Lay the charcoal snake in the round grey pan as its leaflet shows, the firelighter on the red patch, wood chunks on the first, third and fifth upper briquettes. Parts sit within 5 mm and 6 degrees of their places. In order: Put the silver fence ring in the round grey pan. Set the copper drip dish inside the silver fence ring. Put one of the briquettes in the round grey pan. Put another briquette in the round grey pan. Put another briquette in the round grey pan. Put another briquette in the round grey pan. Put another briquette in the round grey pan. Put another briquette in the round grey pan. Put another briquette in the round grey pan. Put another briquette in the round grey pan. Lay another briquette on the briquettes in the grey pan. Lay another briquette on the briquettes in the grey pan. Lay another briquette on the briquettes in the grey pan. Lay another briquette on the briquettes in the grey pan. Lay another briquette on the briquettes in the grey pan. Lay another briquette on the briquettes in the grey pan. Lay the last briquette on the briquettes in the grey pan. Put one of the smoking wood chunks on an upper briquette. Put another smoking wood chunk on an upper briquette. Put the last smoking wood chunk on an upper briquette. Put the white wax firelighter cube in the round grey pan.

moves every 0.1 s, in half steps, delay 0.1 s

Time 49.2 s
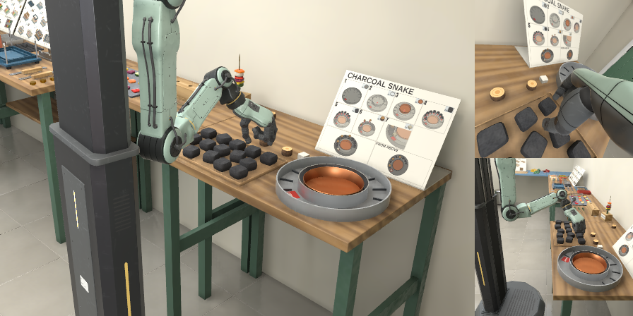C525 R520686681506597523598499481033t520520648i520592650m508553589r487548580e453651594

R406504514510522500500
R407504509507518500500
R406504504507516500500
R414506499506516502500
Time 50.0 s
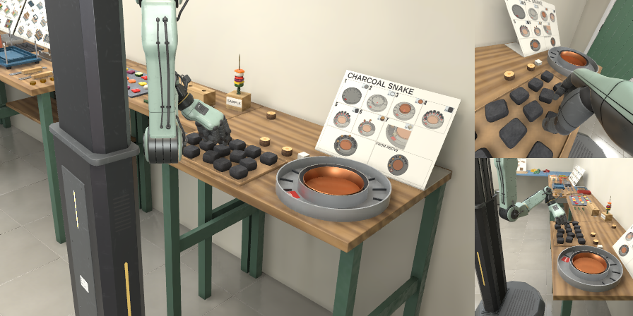C525 R486688684516594531590498457033t520520648i520592650m508553589r487548580e456651591

hold
R500502500
hold
hold
R500516500500498500500t500499500
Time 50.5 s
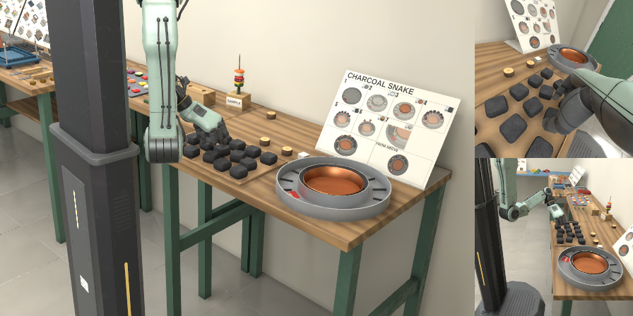C525 R485689684515594531590500456033t520520648i520592650m508553589r487548580e456651592

R500532500
R500536500
R500532500
R500526500
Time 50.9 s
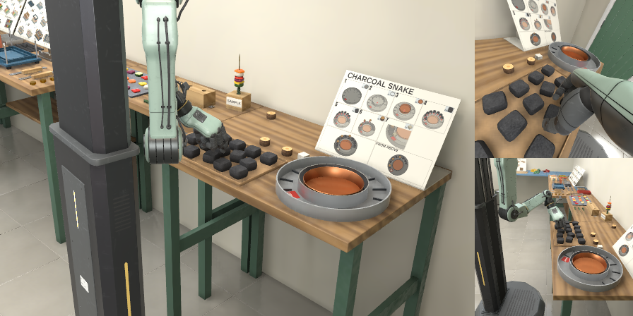C525 R485696684515594531590500457034t519520648i520592650m508553589r487548580e456651590

R500518500
R500508500
hold
hold
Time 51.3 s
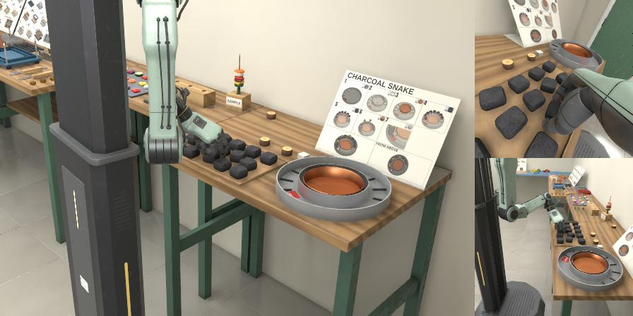C525 R485699684515594531590500457034t519520648i520592650m508553589r487548580e456651590

Rt500504500i500495499
Rt500505500i500494499
Rt500505500
Rt500504500i500497500
Rt500504500i500496500
Rt501515497i502485497m500500497r500500497
Rt502525494i504476494m500500496r500500496
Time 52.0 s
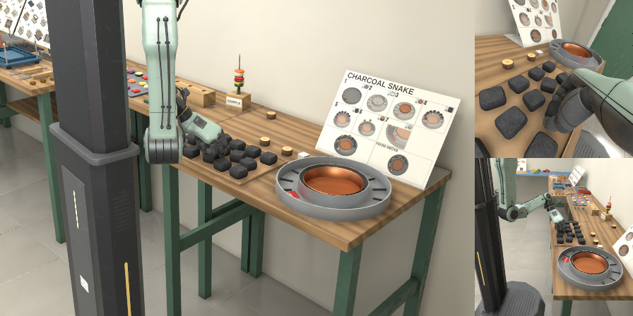C525 R485699684515594531590500457028t520524649i520588650m508553589r487548580e456651590

Rt502526493i504475493
R502492501i503475494m500500496r500500496
R503476500t502524495m500500496
R510458497t502522495i503477494m500500496r500500497
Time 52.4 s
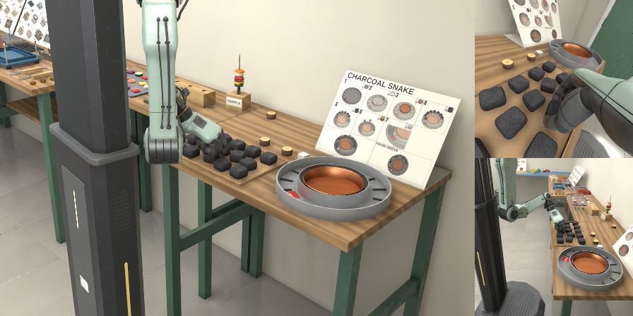C525 R485698684515594531590500457024t520526648i520586650m508553585r487548575e456651590

R522448494500502500500t501521496i503479495m500500496r500501497
R539448487500506500500t501518496i502482496m500500496r500501497
R560454482500510500500t501515497i502485497r500501497
R576468476500512497500t501513497i502487497m500501497r500501497
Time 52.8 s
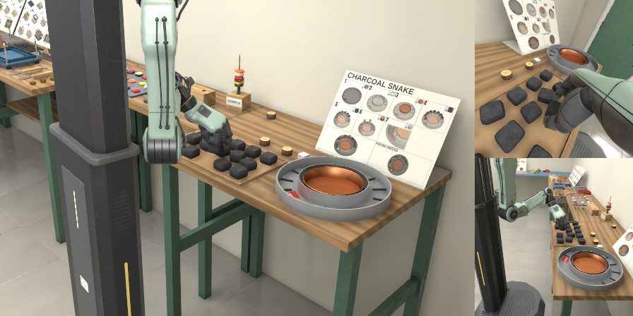C525 R491687681515594530589500454025t519525649i519586650m508553579r487549571e455651590

R589480473500514497500t501512498i502488498
R596490470501518498500t501511498i501489498m500501498r500501498
R600496471501520498500t501513498i501487498r500502499
R600500471500520497500
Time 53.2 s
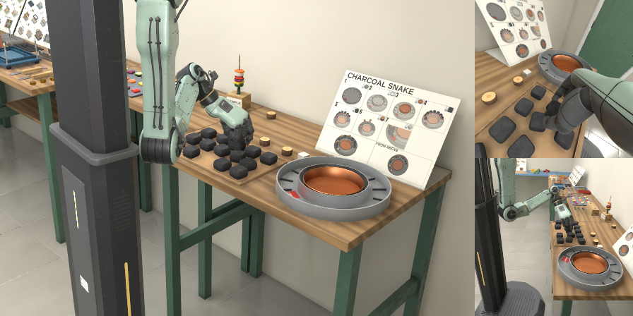C525 R512683675518594529583501444026t519525649i520586650m508554576r487551568e454651592

R598500470500522497500
R598500470500522497500t501512498i502488498
R598500470497522498500t501511498i501490498
R600500471498524496500t501510498i501491498
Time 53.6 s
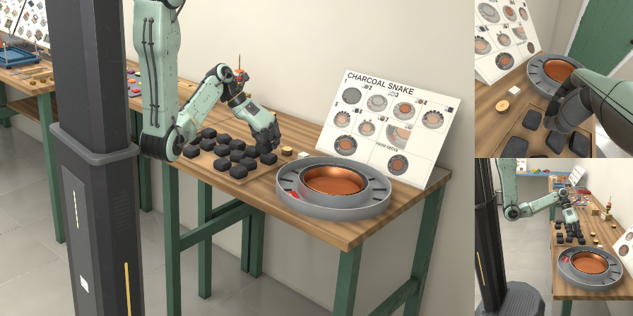C525 R534682668522594526573501432026t519525649i520586650m508554576r487552567e456652600

R600500471500524497500t501509498
R600500471500524497500t501509499
R600500471500524497500t501512498i502489498
R600500471498524499500t501515497i502486497
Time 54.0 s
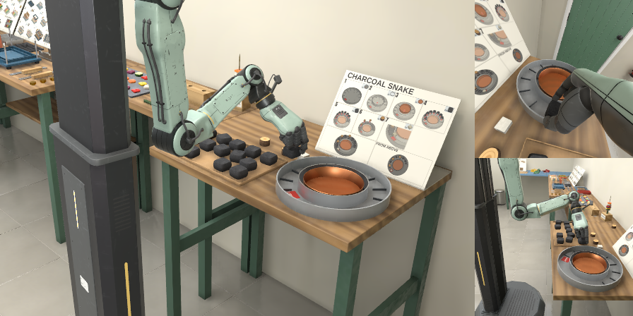C525 R553682662526594522562501422027t519524648i519586650m508554576r487552567e463651607

R600498471498524499500t501516497
R599498473500522497500i502485497
R600500471500520497500
R600500471498520499500
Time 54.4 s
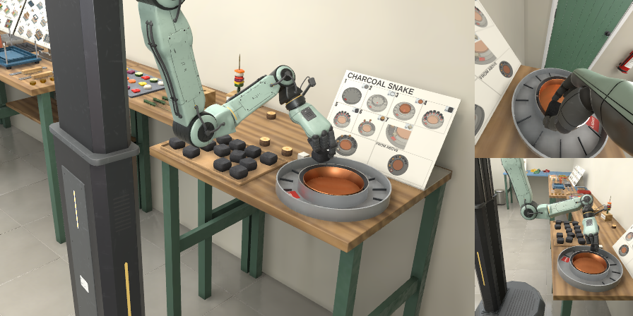C525 R576682656530594517548500412026t519525648i520586650m508554576r487552567e476648616

R600500471498520499500
R597502472500518497500
R593508474501516498500
R581514477500512500500
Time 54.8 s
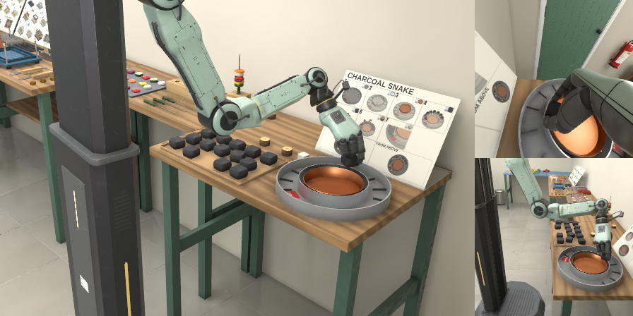C525 R598683649532594512535500406026t519525648i520586650m508554576r487552567e493641623

R566522481498508499500
R544526487500506497500
R521524495t501514497i502486497
R506518499
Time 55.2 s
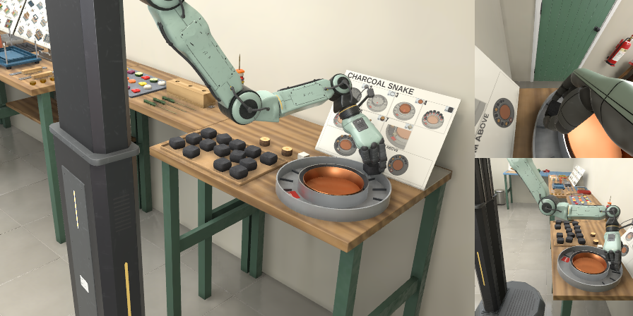C525 R613687644533594509528500404026t519525648i520586650m508554576r487552567e506634626

hold
hold
hold
Rt502515498i502485497
hold
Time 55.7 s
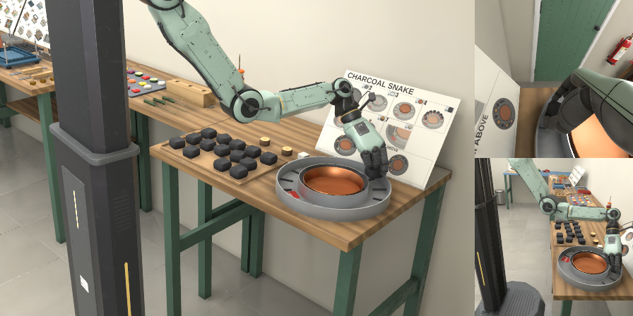C525 R613689644533594509527500404026t519525648i520586650m508554576r487552567e506633626

R502500501
hold
Rt501513497i502487497
Rt500512498i501488498
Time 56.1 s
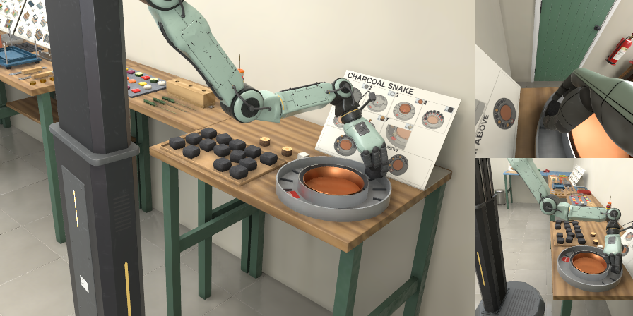C525 R614690644533594509527500404026t520525649i520586650m508554576r487552567e507633626

Ri501489498
Ri501488498
R498506499
R496520495502502501500t501511498i502488498
R496530495
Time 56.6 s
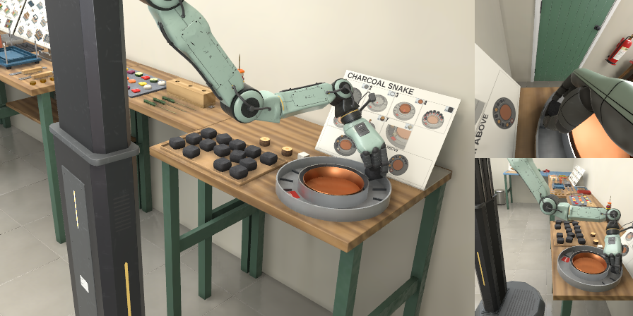C525 R614691644533594509527500404026t519525649i519586650m508554576r487552567e507633626

R500532497i502490498
R500528500t501510498i501490498
R500520500
R499512502t501511498i501489498
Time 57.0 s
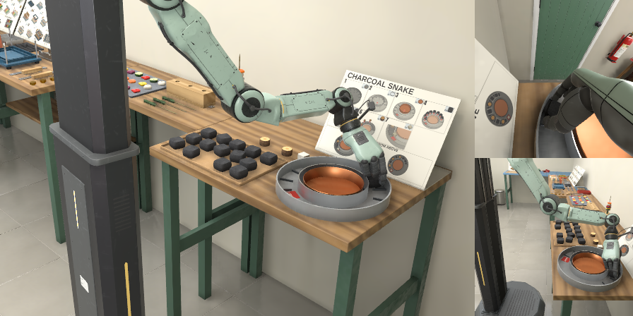C525 R613697643533594509526500404026t520525649i520586650m508554576r487552567e507633626

Rt501512498i502488498
R498502499t501514498i502487498
hold
hold
R500502500499500502500t501507499i501494499
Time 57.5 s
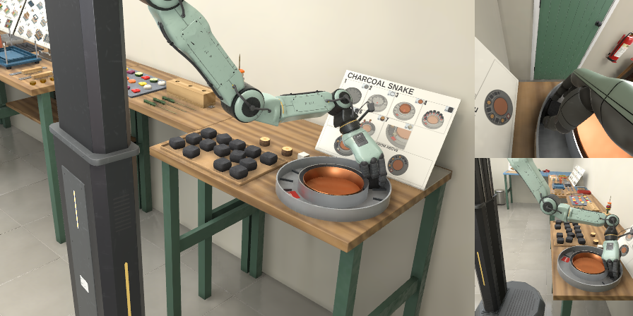C525 R613698643533594510527500404026t520524649i520585650m508554576r487552567e507633626

Rt500500499i500500499
Rt500499500i500501500
Rt500499500
Rt500499500i500501500
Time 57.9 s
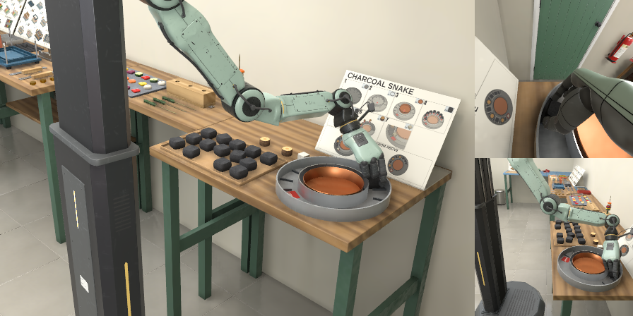C525 R613698643533594509527500404029t520522649i520588650m508554576r487552567e508632626

Rt500499500
R499492502t500498500i500502500
R499474502
R491460506t500499500m500499502r500499502
R478452514500498500500t500501500m500499507r500498506
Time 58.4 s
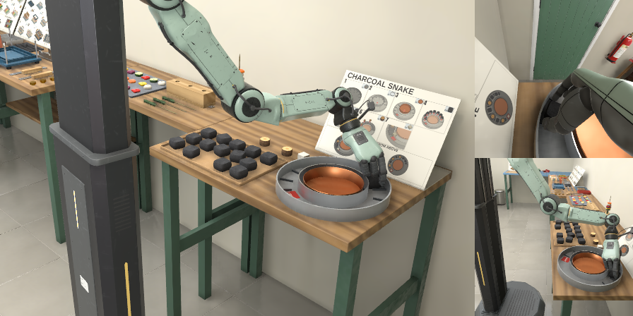C525 R613696644533594509527500404032t520521649i520589650m508554576r487552567e507633626

R458454524499494502500m500498509r500499506
R434464536499490502500m500499509r500499507
R417476546498486503500m500500507r500499506
R411488552498482506500r500498505
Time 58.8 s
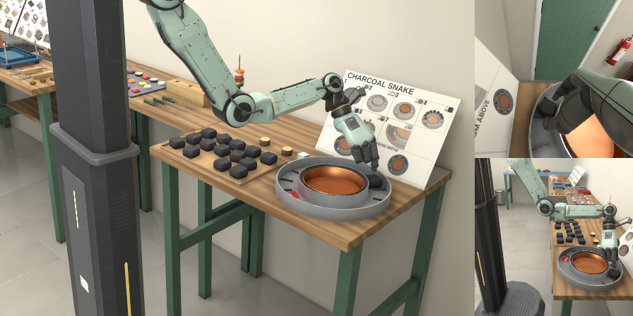C525 R604686649532594510531500405030t520522649i520589650m508552585r487550574e499638625

R408496552498480506500
R408500552498480506500
R407502554498480506500m500500501r500500501
R407502554498478506500
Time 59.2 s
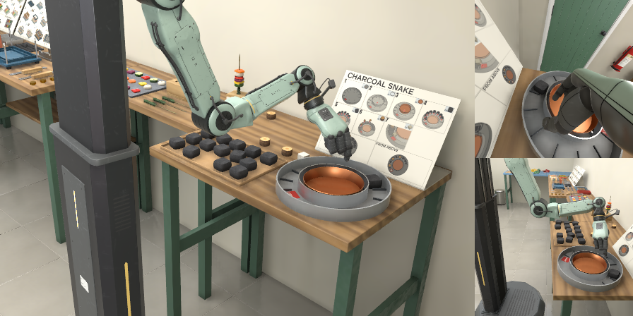C525 R583684660527596513544500410030t520522649i520590650m508552589r487548579e486644624

R407500554496476505500
R407500554495478506500
R407502554497478508500
R407502554497478508500
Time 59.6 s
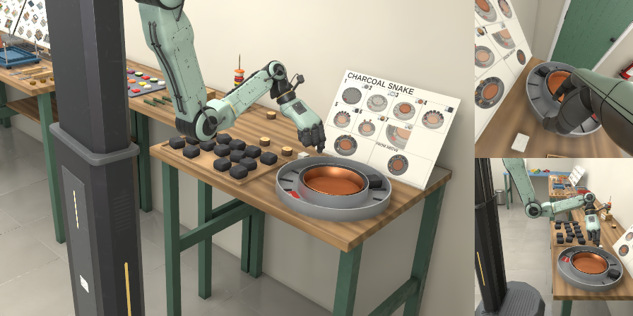C525 R563684672521597514558499419030t520522649i520590650m508552589r487548580e475647622

R407500554496478505500
R406500555496478505500
R409502555498480506500
R411504552498482506500
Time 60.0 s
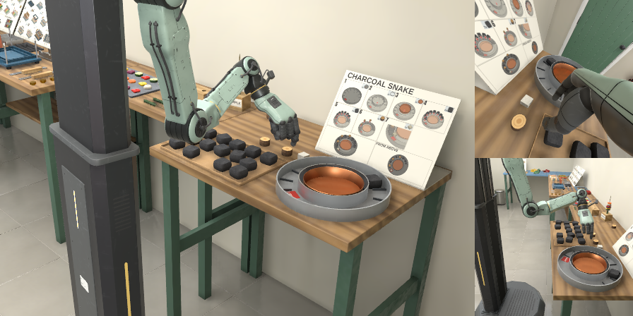C525 R542684684516598514571499429030t520522649i520590650m508552589r487548580e468648621

R420506546496486505500
R435512539498490503500
R452516529500492503500
R471520516500494503500
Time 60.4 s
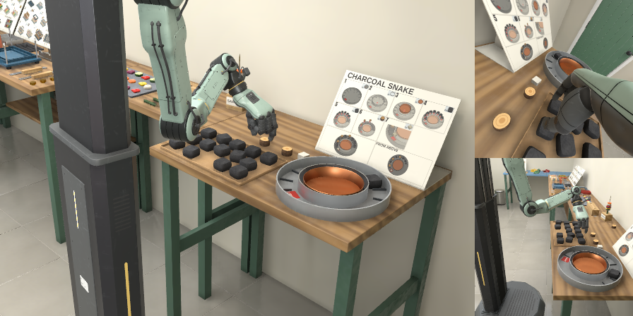C525 R524686694512598513578499437030t520522649i520590650m508552589r487548580e463648622

R488516506
R496508502
hold
hold
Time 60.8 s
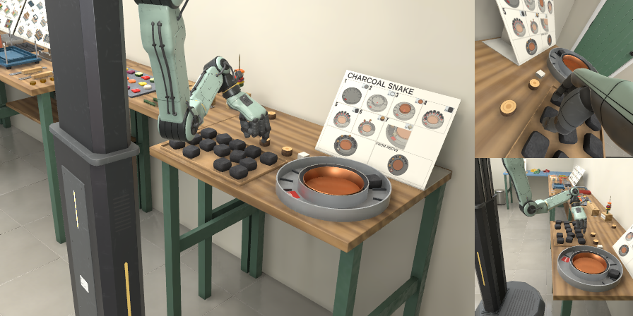C525 R520689696511598514579500439030t520522649i520590650m508552590r487548580e462648622

R501516498t500499500i500502500
R501532498
R501538498
R500534500
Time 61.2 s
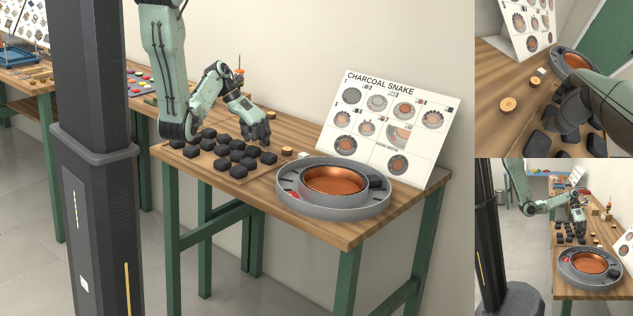C525 R520693696511598514579500439032t520521649i520591650m508552590r487548580e462649622

R500526500
R500518500
R500510500
hold
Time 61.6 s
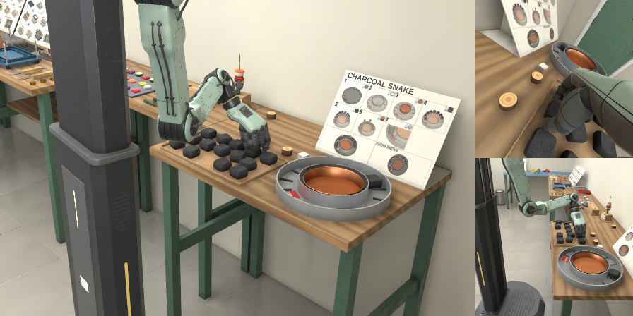C525 R520699696510598514579500439032t520521649i520591650m508552590r487548580e462649621

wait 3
Rt500504500i500497500
Rt500505500i500495500
Rt500505500
Rt500501500i500499500
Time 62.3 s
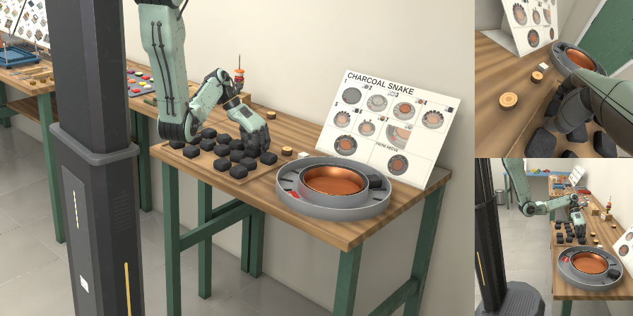C525 R520699696511598514579500439027t520524649i520589650m508552590r487548580e462649621

Rt501510498i501490498m500500498r500500498
Rt501520495i502480495m500499496r500500496
Rt502527493i504473493
Ri503475494m500500496r500500496
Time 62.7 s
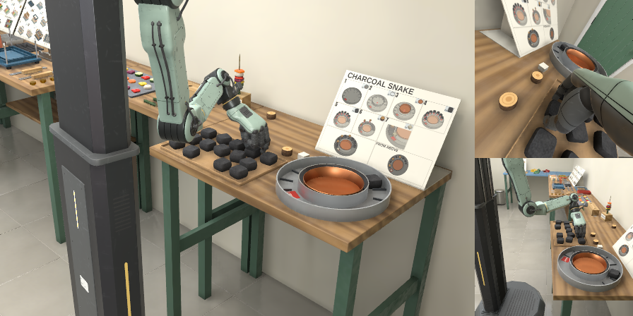C525 R520699696511598514579500439024t520526648i520587650m508552587r487549577e462649621

R501490498i504474494m500500496r500500497
R504474498500502500500t502525494i503475494m500500496r500500497
R514460495t502524494i503477494m500500496r500501497
R528450488t502521495i502480495m500500496r500501497
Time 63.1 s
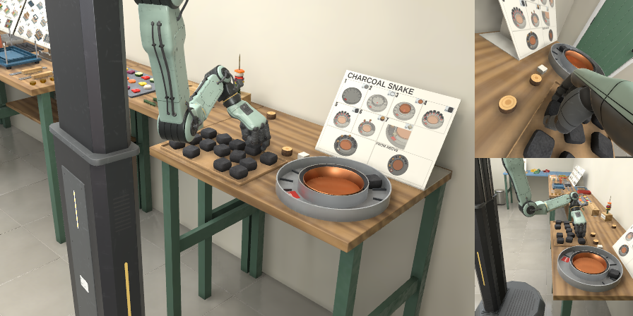C525 R521695696511598514579500439024t520526648i520586650m508552582r487549573e462649621

R548450478500502500500t502519496i502482496m500500496r500501497
R569458469500504500500t501517497i502484497m500501497r500501497
R584472462500506500500t501516497i502485497m500501498r500501497
R592486458498506499500i502486497m500502498r500501498
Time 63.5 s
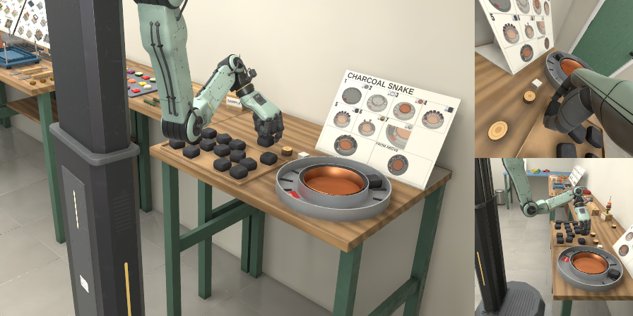C525 R533685690511598514578501437025t520525649i520586650m508552577r487550569e465648622

R595496458498506499500t501515497i502487497r500501499
R597498459498508499500t501514497
R598498457500508497500
R598500457500508497500t501516497i501486497
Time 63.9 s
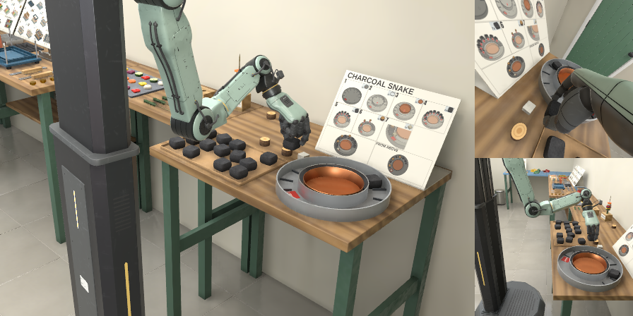C525 R555684681511599513574501433026t520525649i520587650m508554576r487551568e472647623

R598500457498508499500t502518496i502484497
R597500459500508500500t501519496i502483497
R597502459501508498500
R598500457500506497500
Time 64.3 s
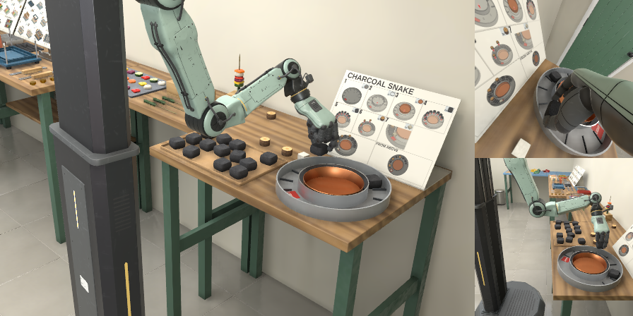C525 R579684670511599512570501429026t519526648i520587650m508554576r487551568e485643625

R595502458500506497500t501517497i502484497
R591506460500506497500t502516497i502485497
R583510464500506497500t502515497i502486497
R567516472t502514497
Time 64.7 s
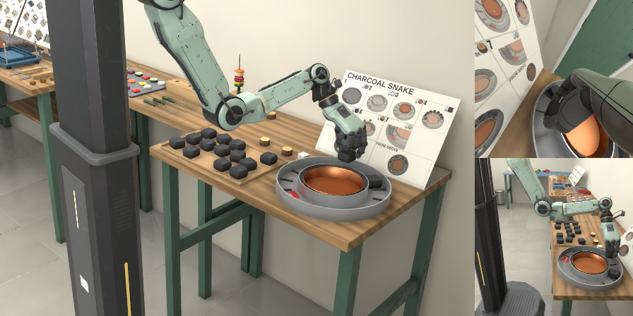C525 R599685661512599512567501426026t520526649i520587650m508554576r487551568e498638626

R544522480t501514497i502487497
R523524489
R510518497501502498500t501515497
Rt501517497i502484497
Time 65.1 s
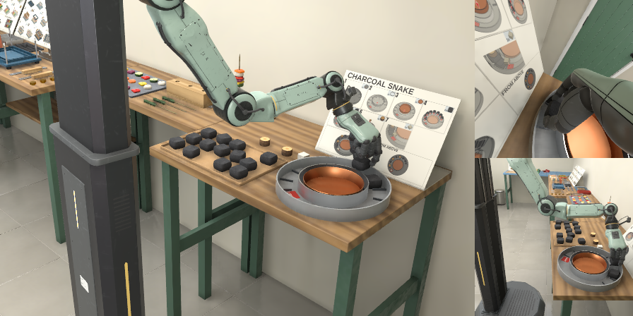C525 R606690658512599512566501425026t520525648i520587650m508554576r487551568e502636626

Rt501519496i502483496
Ri502482496
hold
R498508499498500499500i502483497
R500520500498498499500
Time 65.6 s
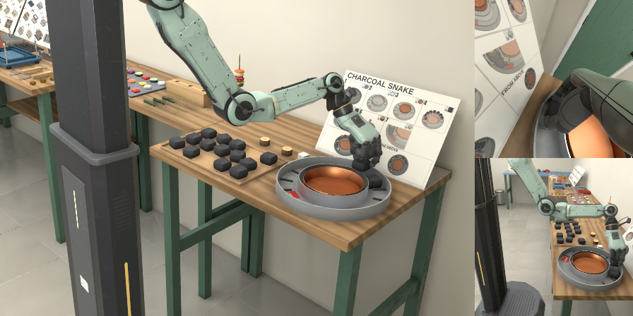C525 R606690658513598512566500425026t519526648i520586649m508554576r487551568e502636627

R499530502
R500530500t501517497i502484497
R500524500t501516497i502485497
R500518500t501515497i502486497
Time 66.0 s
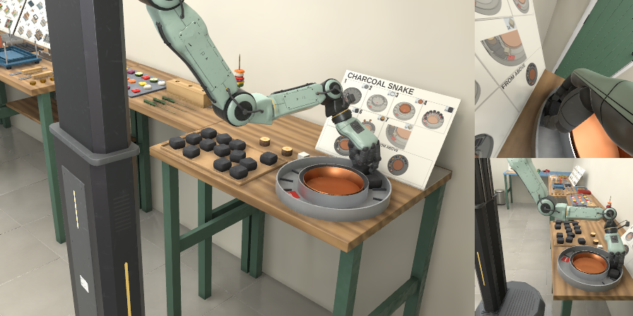C525 R606696658513599511567500425026t519526649i519587650m508554576r487551568e502636627

R500512500t501514497i502487497
Ri502487498
hold
Rt501516497i502485497
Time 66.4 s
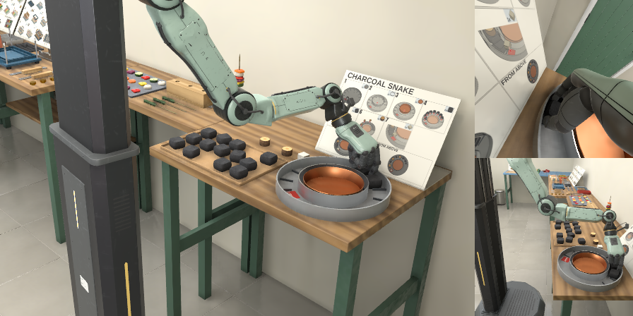C525 R606698658513598511567500425026t519526648i520587650m508554576r487551568e502636627

hold
Rt501508499i501492499
Rt501500500i500501500
Rt500499500
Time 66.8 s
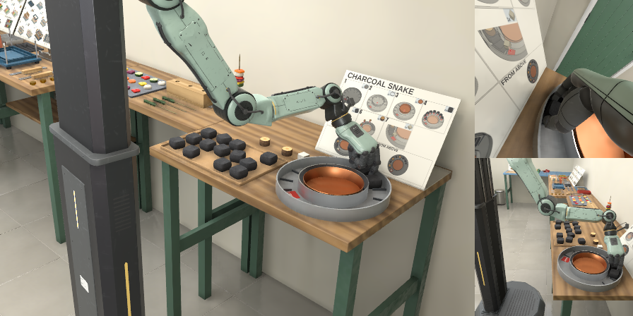C525 R606698658513598511567500425026t519525649i520587650m508554576r487551568e502636627

Ri500501500
Rt500499500
Rt500499500i500501500
R499492502t500499500
R497476500t500499500i500501500
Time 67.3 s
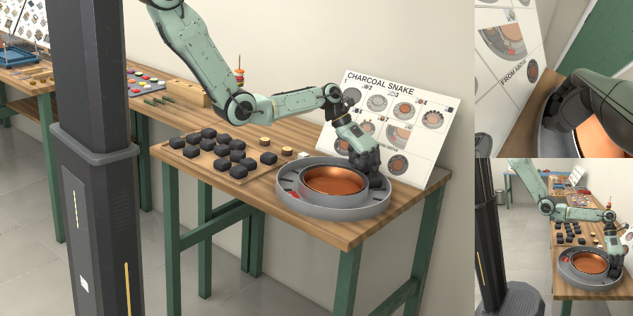C525 R606698658513598511567500425029t519524649i519589650m508554576r487551568e502636627

R490462503m500500501r500500501
R480456508499500502500m500499506r500498506
R459456515499498502500m500498509r500499506
R439462523496496502500m500498509r500499507
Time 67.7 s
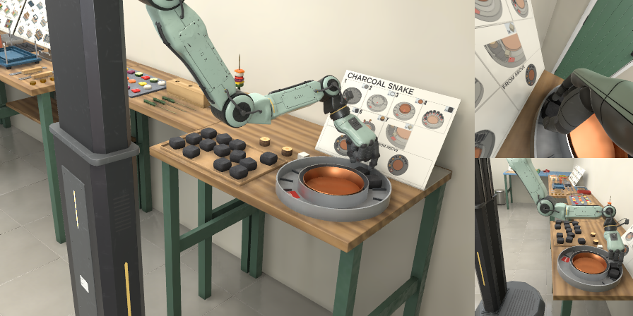C525 R604691659513599511567500426030t519523649i519590650m508553578r487551569e500637626

R420476529495496504500m500500507r500499506
R411486532495496506500m500501505r500499505
R407494534495494506500r500499503
R405498535495492506500
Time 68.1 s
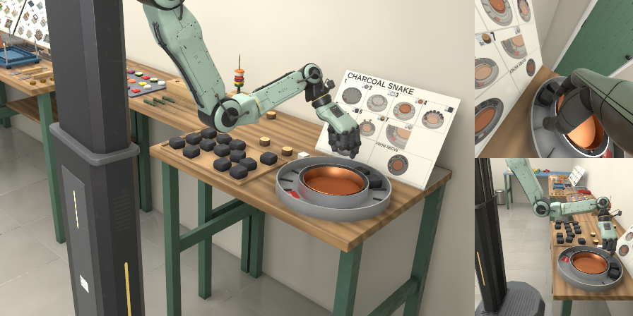C525 R584685666510599509569499428030t519523649i520590650m508552588r487549578e487643625

R404502534494492508500r500500501
R404502534494494508500
R404502537493494507500
R405502535493494507500
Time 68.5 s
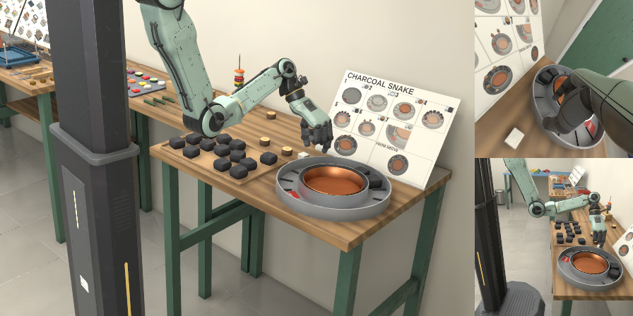C525 R566685672506600505573499431030t519523649i520590650m508553589r487549579e480645625

R407502534495494506500
R409504533495494506500
R420508529495494506500
R434512524
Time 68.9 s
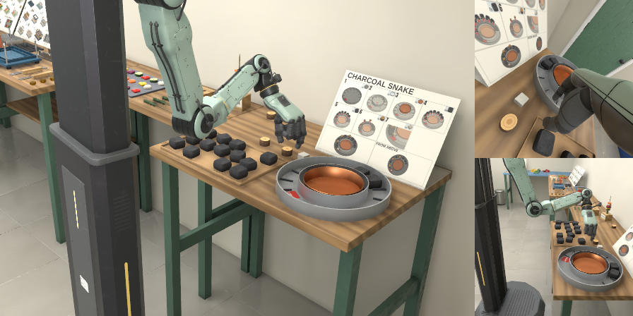C525 R543685680502600501576499435030t519523649i520590650m508553589r487549580e471647625

R454516516499498504500
R476520510
R489516505
hold
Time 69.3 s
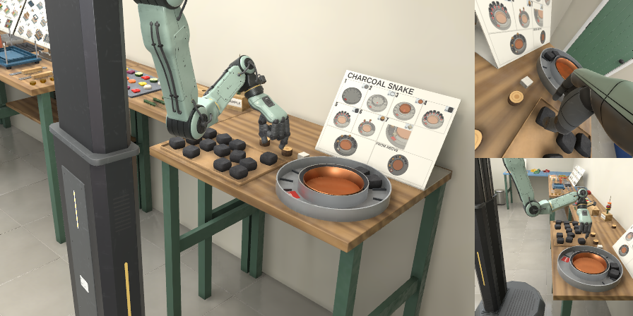C525 R534688683501600500577499437030t519523649i520590650m508553589r487549580e469647624

R500500500500500500500
R500500500
hold
R500508500t500497500i500502500
R500524500
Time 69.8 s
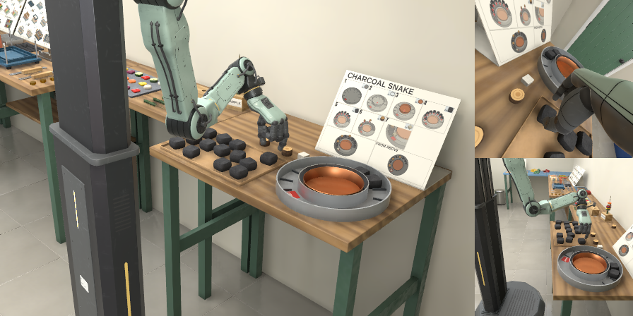C525 R534689684500600500577499437030t519523649i520590650m508553589r487549580e468647624

R500534500
R500536500
R500530500502500501500
R500522500
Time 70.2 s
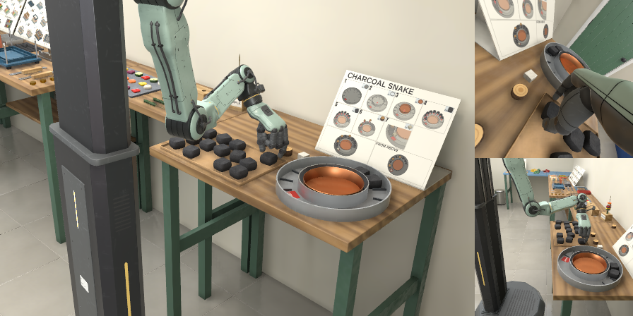C525 R534697684500600500577500437034t519520649i520592650m508553589r487549580e468647624

R500514500
hold
hold
hold
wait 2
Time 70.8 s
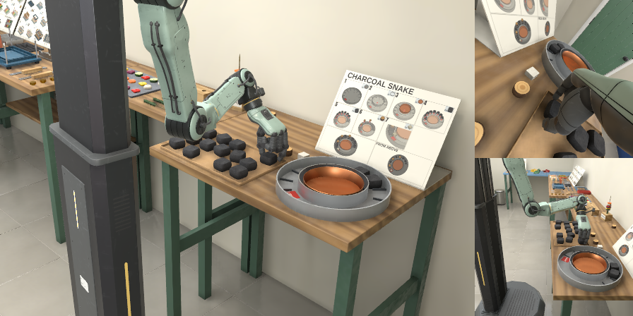C525 R534699684500600500577500437034t519520649i520592650m508553589r487549580e468648623

R501500498
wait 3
Rt500504500i500496500
Rt500506500i500495500
Ri500495500
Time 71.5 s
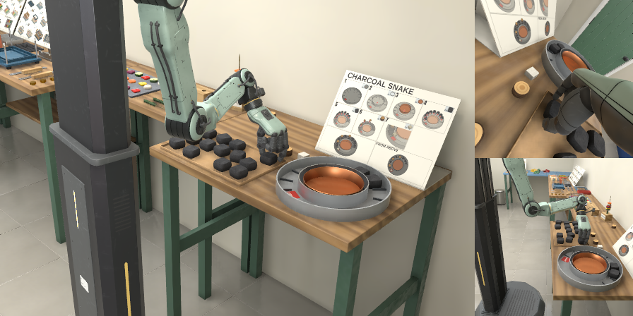C525 R534699684500600500577500437033t519521649i520592650m508553589r487549580e468648623

Rt500504500i500496500
Rt501508499i501490499m500500499r500500499
Rt502519496i503480496m500500496r500500496
Rt502526494i504474493
Rt502523495i503478494m500500496r500500496
